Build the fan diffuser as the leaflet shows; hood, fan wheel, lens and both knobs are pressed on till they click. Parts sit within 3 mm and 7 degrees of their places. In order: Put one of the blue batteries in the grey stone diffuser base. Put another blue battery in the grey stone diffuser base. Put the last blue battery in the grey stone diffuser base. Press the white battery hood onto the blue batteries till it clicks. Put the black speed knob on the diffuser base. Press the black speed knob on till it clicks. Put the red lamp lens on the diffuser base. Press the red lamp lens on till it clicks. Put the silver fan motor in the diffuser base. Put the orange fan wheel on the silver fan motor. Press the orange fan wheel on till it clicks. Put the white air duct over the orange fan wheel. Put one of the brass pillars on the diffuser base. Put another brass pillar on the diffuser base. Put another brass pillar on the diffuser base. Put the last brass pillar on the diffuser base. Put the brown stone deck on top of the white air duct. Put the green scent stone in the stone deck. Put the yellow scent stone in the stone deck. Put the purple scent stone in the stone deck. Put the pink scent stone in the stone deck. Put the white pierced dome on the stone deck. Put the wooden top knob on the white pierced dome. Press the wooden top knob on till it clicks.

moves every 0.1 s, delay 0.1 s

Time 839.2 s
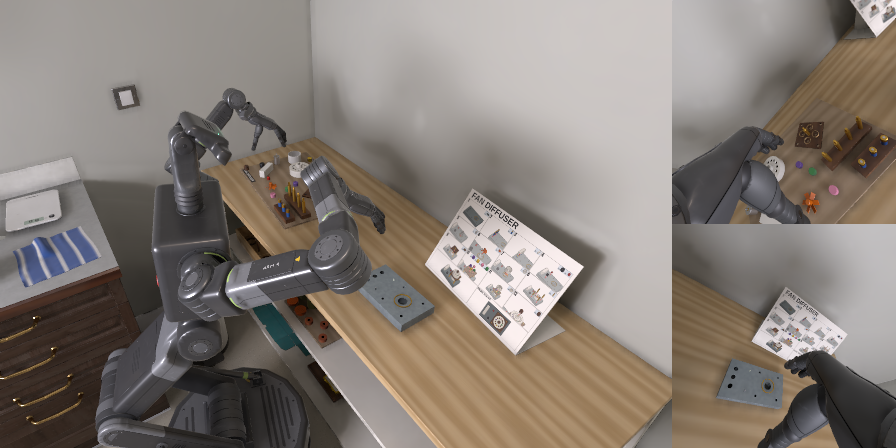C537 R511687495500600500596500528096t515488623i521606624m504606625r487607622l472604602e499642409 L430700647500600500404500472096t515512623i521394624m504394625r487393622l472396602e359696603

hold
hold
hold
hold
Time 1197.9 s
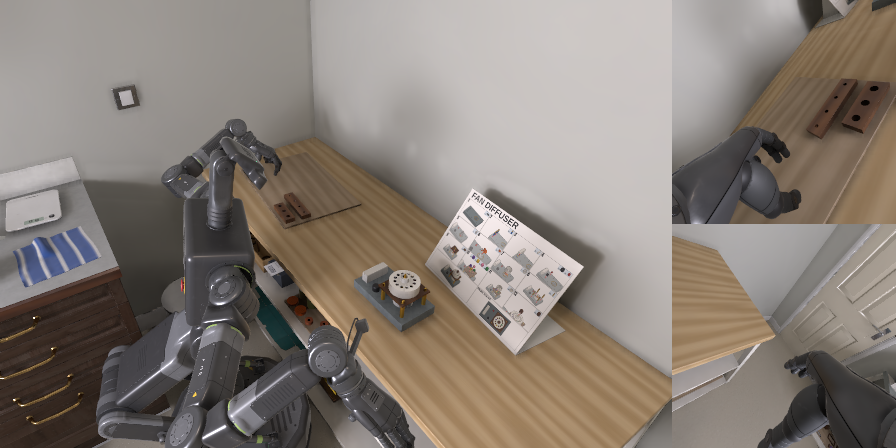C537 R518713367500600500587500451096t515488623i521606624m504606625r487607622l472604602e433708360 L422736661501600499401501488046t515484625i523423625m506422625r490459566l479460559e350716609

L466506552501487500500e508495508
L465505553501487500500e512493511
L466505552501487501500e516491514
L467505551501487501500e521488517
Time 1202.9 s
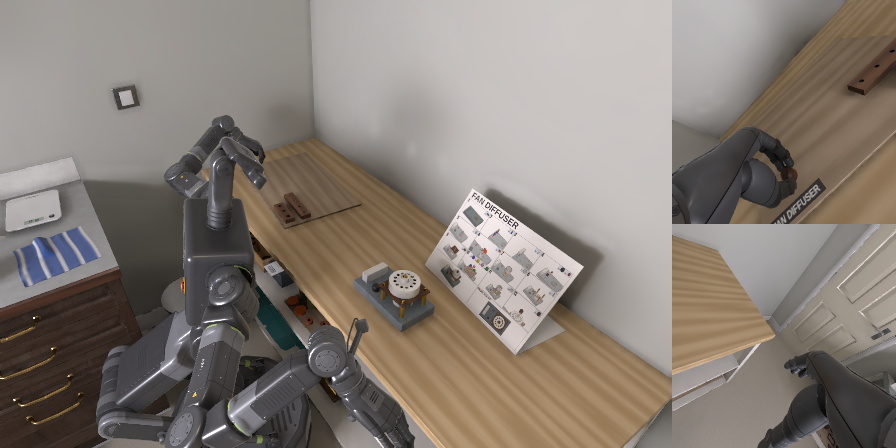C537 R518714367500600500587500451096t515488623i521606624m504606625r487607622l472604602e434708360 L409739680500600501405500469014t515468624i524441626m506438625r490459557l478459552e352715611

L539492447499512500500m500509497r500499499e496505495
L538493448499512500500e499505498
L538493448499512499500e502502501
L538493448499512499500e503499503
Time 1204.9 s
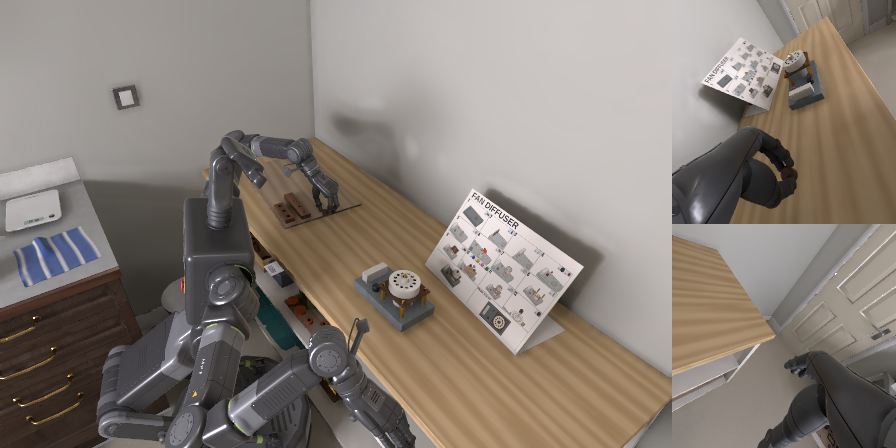C537 R518714367500600500587500451096t515488623i521606624m504606625r487607622l472604602e433707360 L488724571499600501415499552013t515468624i524441626m506438626r490458556l478458551e407690630

L536492450499511499500e562481481
L536492450500512499500e559482476
L536492449500512499500e558485471
L535493450499511500500e555490467
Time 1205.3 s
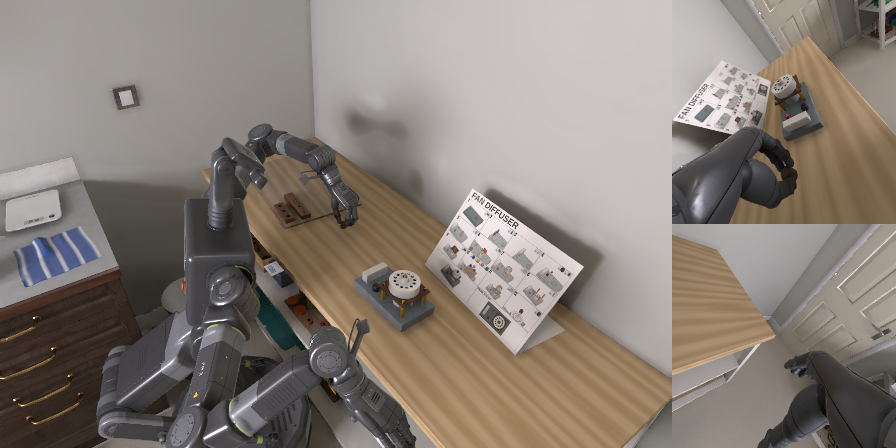C537 R519714367500600500587500451096t515488623i521606624m504606625r487607622l472604602e433707360 L504721549499600501425499566013t515468624i524441626m506438626r490458556l478458551e434682622

L536492449499511500500e553494463
L536492449500512499500e550494458
L535493450500512499500e545498456
L535491450499511499500e542500452
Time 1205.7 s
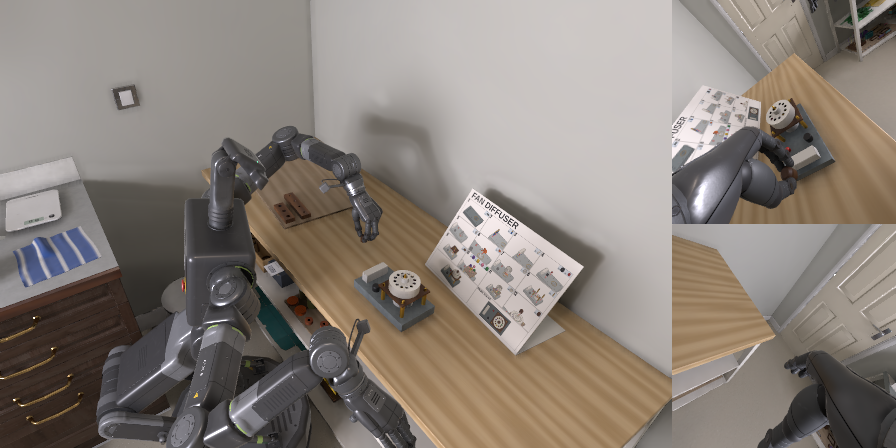C537 R519714367500600500587500451096t515488623i521606624m504606625r487607622l472604602e433708360 L519719527499600501437499578013t515468624i524441626m506438626r490458556l478458551e457678607

L536492450499511499500e540502446
L536492451500511499500i498510496e536505442
L535491450500512499500e531506437
L532494454500511499500e525504435
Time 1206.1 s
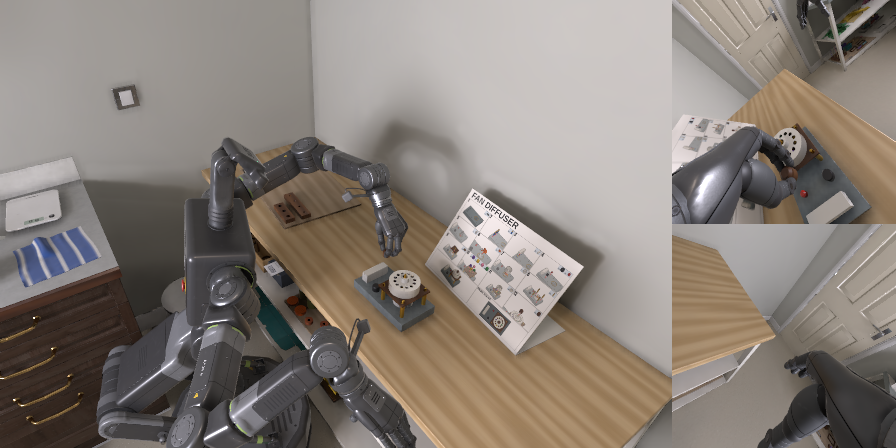C537 R519714367500600500587500451096t515488623i521606624m504606625r487607622l472604602e433707360 L535715505499600500451499587013t515468624i524441626m506438626r490458556l478458551e474679584

L523501467499508499500
L512508482499504499500
L504507494
L501501500500500499500
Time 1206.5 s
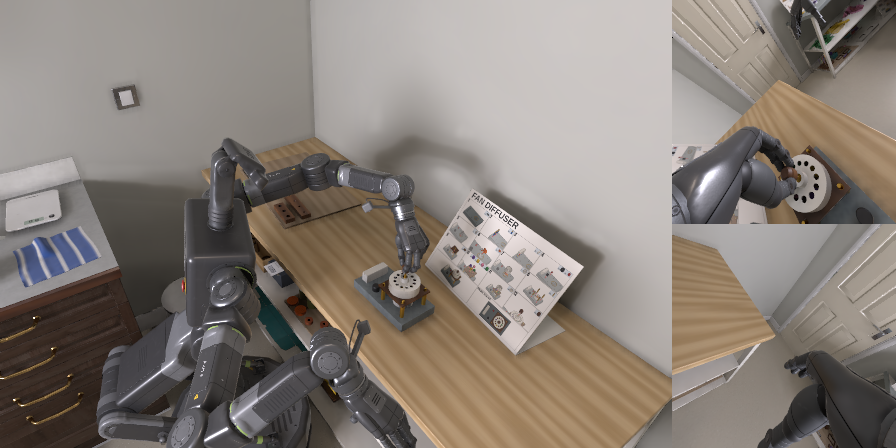C537 R519714367500600500587500451096t515488623i521606624m504606625r487607622l472604602e433707360 L546716490499600500462500592013t515468624i524441625m506438626r490458556l478458551e482682564

L499499501
hold
hold
hold
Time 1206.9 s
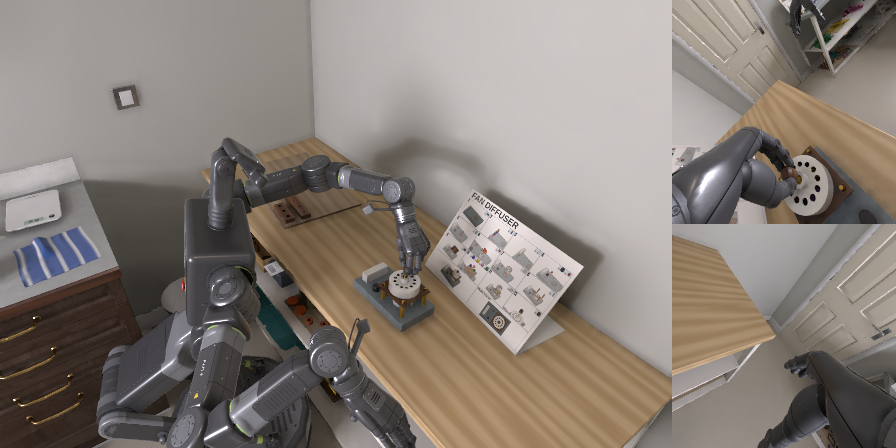C537 R519714367500600500587500451096t515488623i521606624m504606625r487607622l472604602e433707360 L546717490500600500462500593013t515468624i524441625m506438626r490458556l478458551e482682563

hold
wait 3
L497498502
hold
hold
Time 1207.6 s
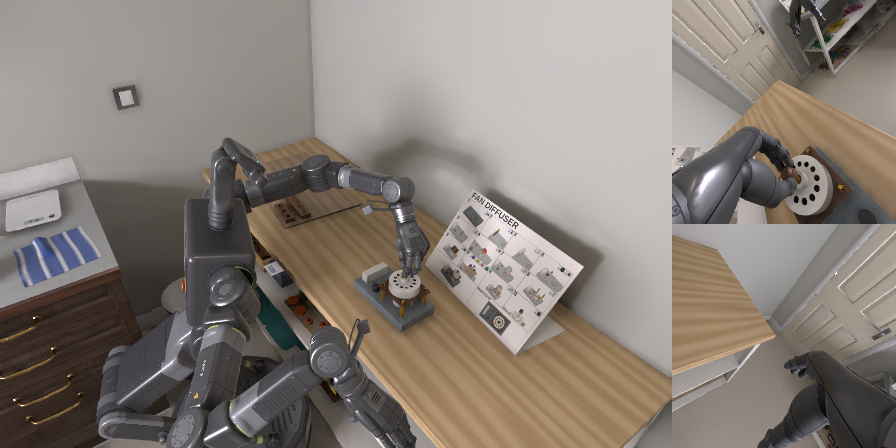C537 R519714367500600500587500451096t515488623i521606624m504606625r487607622l472604602e433707360 L546717490500600500462500592013t515468624i524441625m506438626r490458556l478458551e482682564

hold
L498501502
L498503502
L498505502
L498506501
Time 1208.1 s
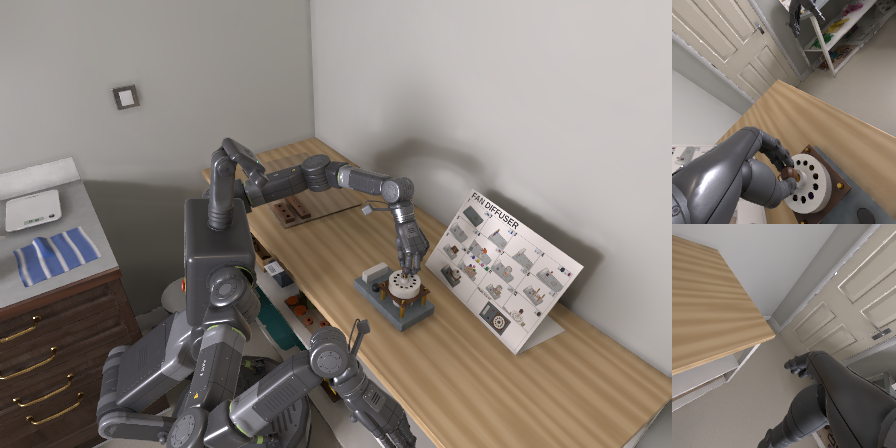C537 R519714367500600500587500451096t515488623i521606624m504606625r487607622l472604602e433707360 L546718490500600500462500592013t515468624i524441625m506438626r490458556l478458551e482683565

L499506501
L499505501
L499503501
hold
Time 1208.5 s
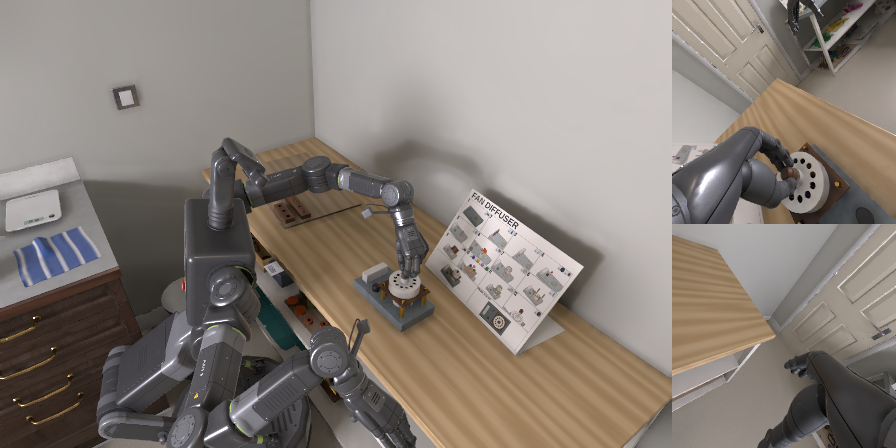C537 R519714367500600500587500451096t515488623i521606624m504606625r487607622l472604602e433707360 L545721490500600500462500593013t515468624i524441625m506438626r490458556l478458551e482684565

hold
L499499501t501491498i499505499m500505498
Lt500501500i500501500m500501500
Li500499500m500499500
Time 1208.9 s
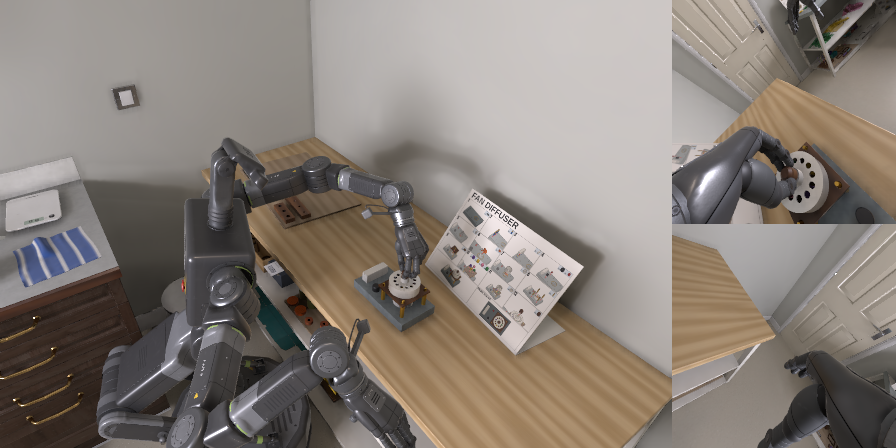C537 R519714367500600500587500451096t515488623i521606624m504606625r487607622l472604602e433707360 L546721490500600500462500592014t515469625i524441626m506438626r490458556l478458551e482684565

Lt500501500i500498500m500498500
Lt500501500i500497500m500497500
L498498501t500502500i500497500m500497500
L499497501t500506500i500493500m500494500r500500503l500501501
L499494501t500505500m500496500r500501504l501502505
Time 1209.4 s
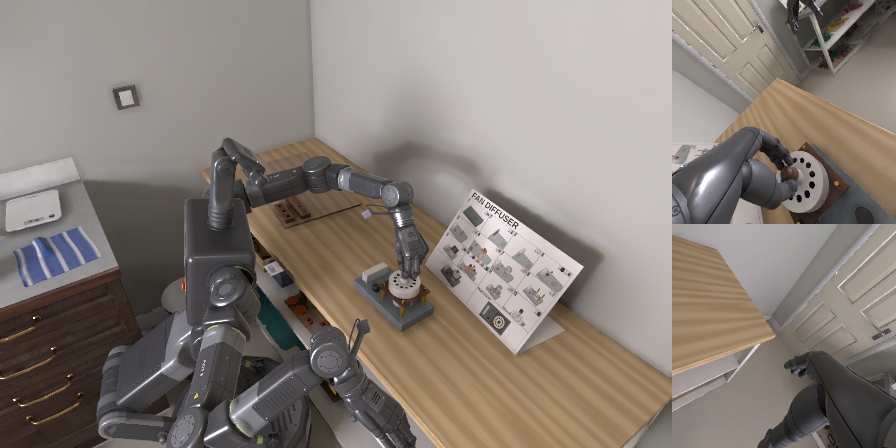C537 R519714367500600500587500451096t515488623i521606624m504606625r487607622l472604602e433707360 L545721491500600500462500592020t515471625i524437626m506435626r490458556l478458551e482684565

L498489500r500502507l500501504
L498486500t500501500l500501503
L499489500r500500504l500500502
L499495501r500500502
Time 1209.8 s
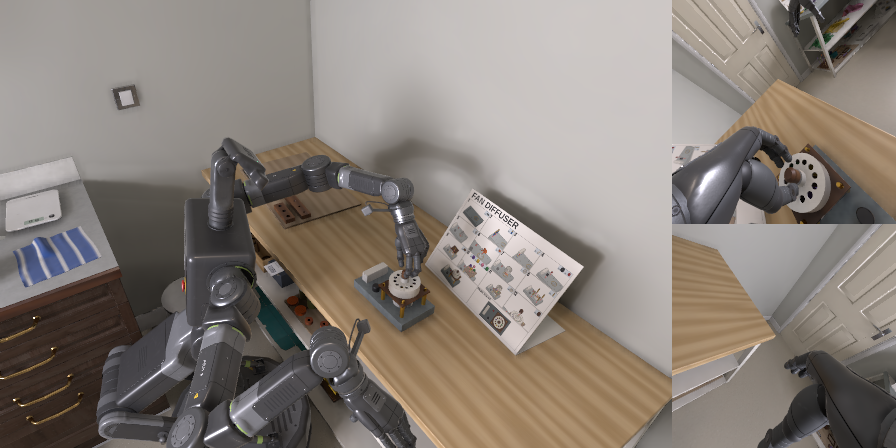C537 R519714367500600500587500451096t515488623i521606624m504606625r487607622l472604602e433707360 L545717491500600500462500592029t515476625i524432626m506431626r490460562l478460555e482683565

Lr500500502l500500502
hold
Lt500495500i500504500m500504500r500500502l501501503
L499498501t500493500i500506500m500506500
Li500506500
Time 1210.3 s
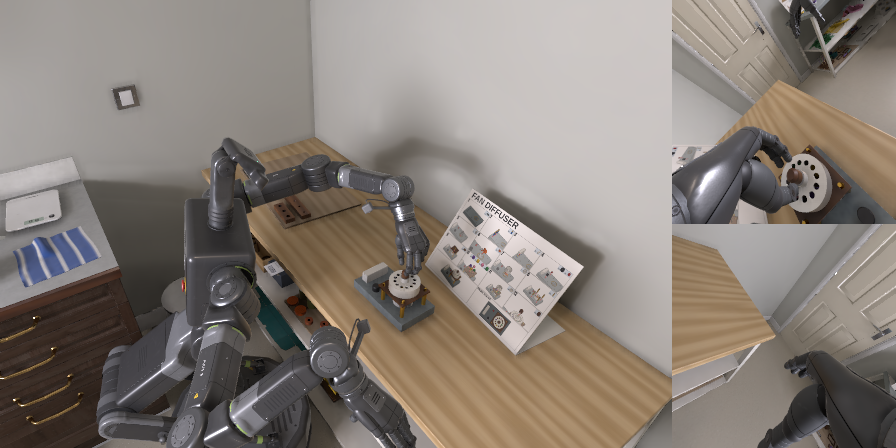C537 R519714367500600500587500451096t515488623i521606624m504606625r487607622l472604602e433707360 L546716491500600500462500592028t515475625i524432626m506432626r490460565l478461558e482682564

Lt500494500i500506500m500506500
L499498500t500494500i500506500m500506500
Lt500494500i500506500m500506500
Lt500494499i500507499m500506499
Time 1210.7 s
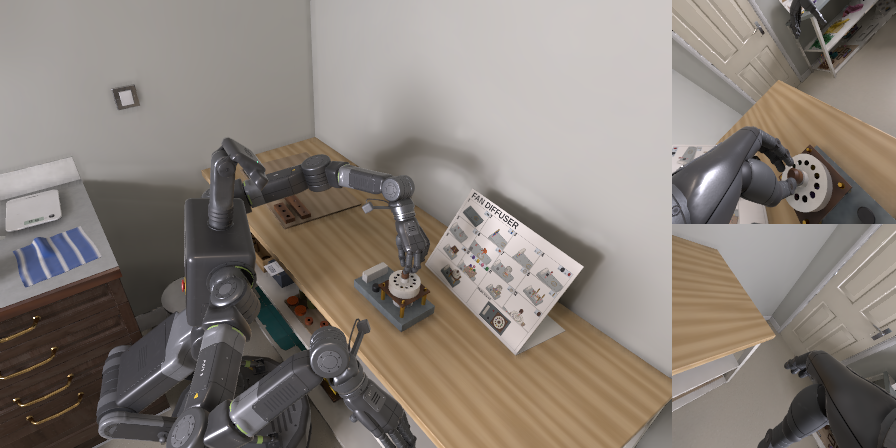C537 R519714367500600500587500451096t515488623i521606624m504606625r487607622l472604602e433707360 L546716491500600500462500592012t515467625i524440626m506440626r490459566l479461560e482682564

Lt500494499i500507499m500506499
Lt500495500i500506500m500506500
hold
L499499501t500498500i499501500m500501500
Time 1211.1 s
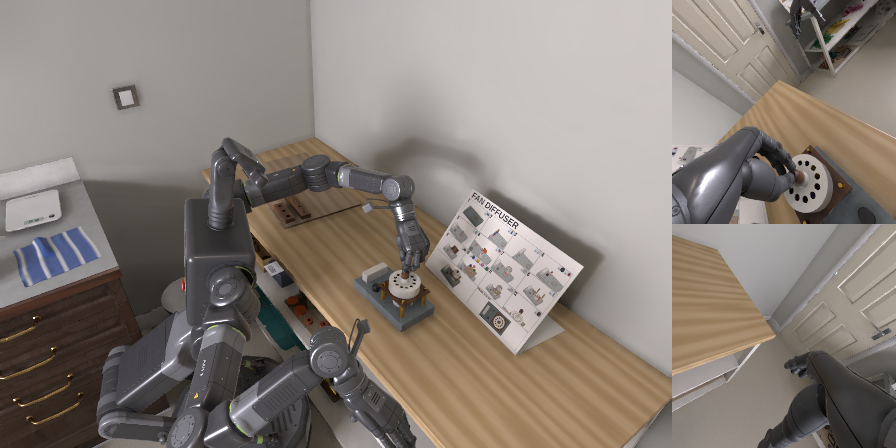C537 R519714367500600500587500451096t515488623i521606624m504606625r487607622l472604602e433707360 L546716491500600500462500592000t515460624i524448625m506447625r490459566l479461560e482682564

L499501501t500494498i499504498m500503498r500500499l500500499
L499503501t501489496i498506498m500506497r500500497l500500498
L498505501t501489496l501500497
L498506501t501497499i499502499m500502499r500500497
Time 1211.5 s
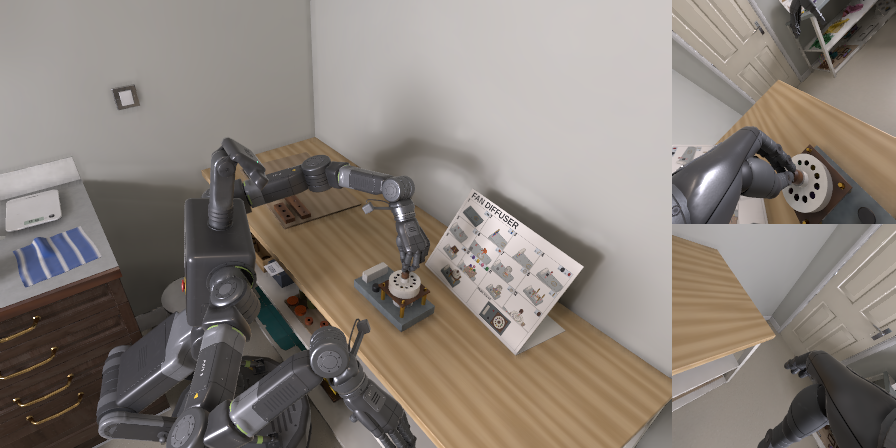C537 R519714367500600500587500451096t515488623i521606624m504606625r487607622l472604602e433707360 L546717491500600500462500592000t515458624i524450625m506449625r490459565l479461559e482683564

L499507501r500500497l501500497
L499509501t501493498i499504499m500502500l500499498
L499511501m500502500r499499498
L499514501
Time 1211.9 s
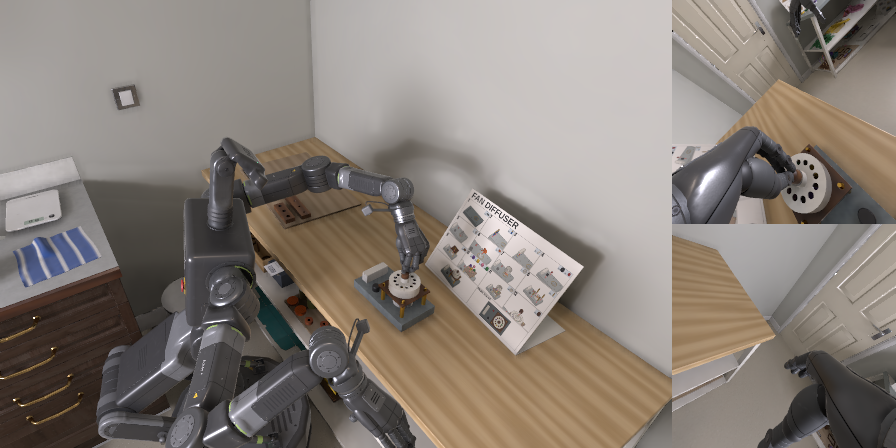C537 R518714367500600500587500451096t515488623i521606624m504606625r487607622l472604602e433707360 L546718490501600500462501592000t515458624i524450625m506450624r491460562l479461555e482684565

L499516501e501504500
L499517502
Lm500502500
L500517502
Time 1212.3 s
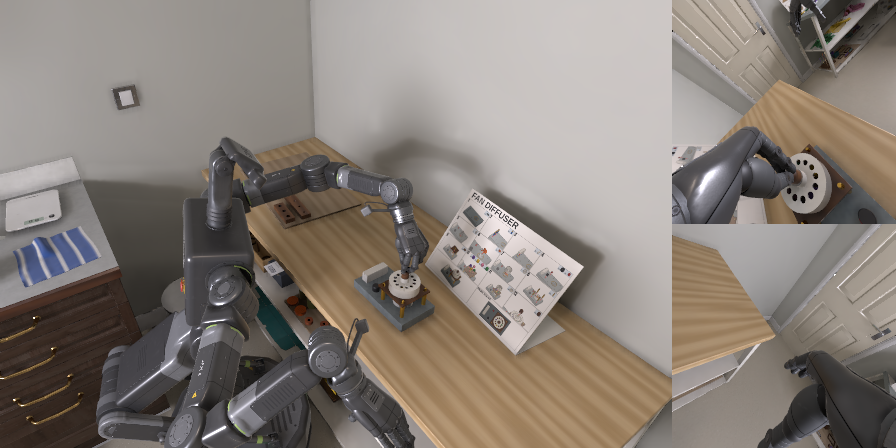C537 R518714367500600500587500451096t515488623i521606624m504606625r487607622l472604602e433707360 L546718490502600499462501592000t514458624i524451625m506451624r490459561l479460555e482683565

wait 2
L499512501t501496499i500500499m500499501r500500501l500500501
L498507500t500511501i501486502m501485503r500500502l500500502
L498502500t500527501i502475502m501471503r500502503l500501503
L498497500t501532500i502468500m501466502r500501503
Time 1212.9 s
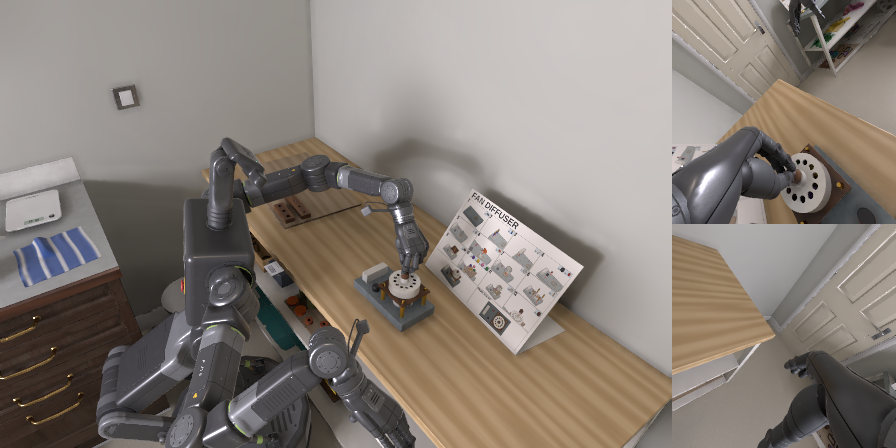C537 R518714367500600500587500451096t515488623i521606624m504606625r487607622l472604602e433707360 L546718490501600500462500592000t514459624i524444626m506448623r490459562l479460556e482683565

L499493500t501529499i499477498m500466501r500501503l500501502
L498489500t500513499m499479500l500500502
L497474501t500504499m499495499
L492461501m500502500r500499501
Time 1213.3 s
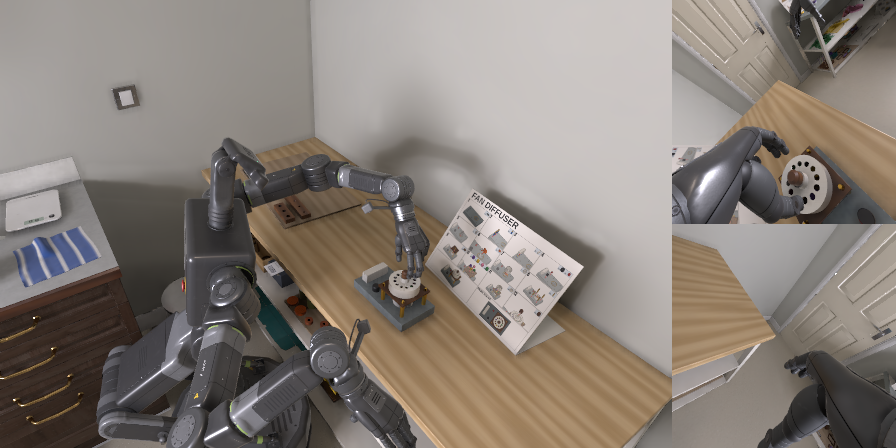C537 R519714367500600500587500451096t515488623i521606624m504606625r487607622l472604602e433707360 L545715490500600500462500592063t515492624i524417625m506412625r490460566l478461559e482682564

L478456501t500499500e491475505
L465458502e488472515
L465466503e487476516
L472476502
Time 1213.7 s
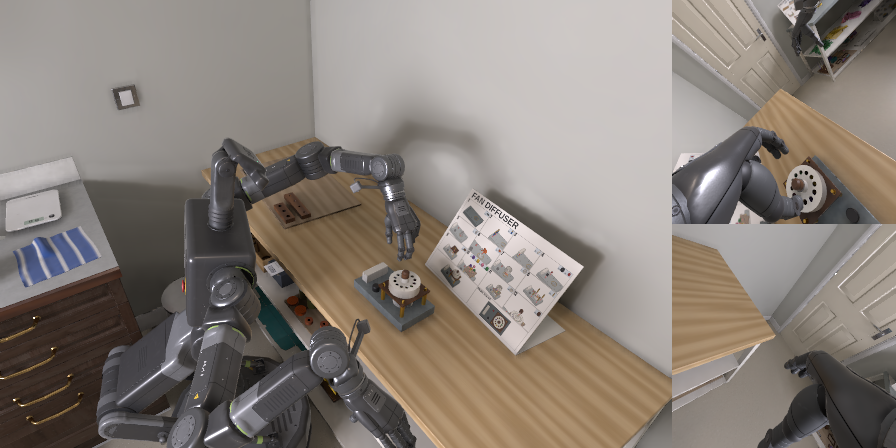C537 R519714367500600500587500451096t515488623i521606624m504606625r487607622l472604602e434708360 L536697490500600500462500592060t515491624i524416625m506415625r490460566l478461560e478672567

L484488500
hold
hold
hold
